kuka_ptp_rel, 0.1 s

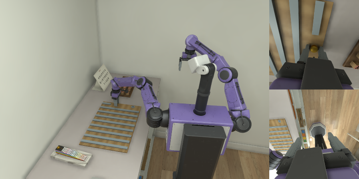R joints 146 -11 47 44 30 -131 89, 489 30 1268, 0 0 -100, 0 -100 0, 94. L joints 107 12 -48 57 70 -77 49, 550 564 876, 0 0 -100, 99 -17 0, 34. Torso joints 729. Base. Camera -972 280 1998, 84 7 -54, 9 -100 1

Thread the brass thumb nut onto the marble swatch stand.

L: GRIP(20.0)
